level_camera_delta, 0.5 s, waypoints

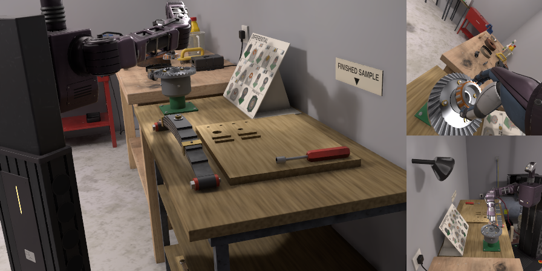R -146 287 1956, 0 100 1, -24 0 97, 59, tips 13 4 104, 20 76 105, 6 76 105, -9 36 47, -18 35 43. Base. Camera 514, -2 31 95, 100 7 0

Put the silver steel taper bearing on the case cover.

R499500502500500500485t500520498i499492501m500490499r500499500l500499501 B500500500
